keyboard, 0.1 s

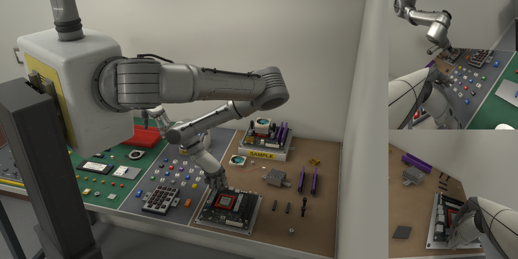R 14 836 1004, 1 100 -2, 70 -2 -71, 0, tips 18 40 122, 19 65 124, 7 48 68, -11 46 60. L -215 747 1274, 1 100 0, -76 1 65, 104, tips 9 10 133, 25 -112 135, 7 -113 135, -11 -113 131. Base. Camera 880, -4 51 86, 100 7 0

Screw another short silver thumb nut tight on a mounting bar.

R> f2 x1
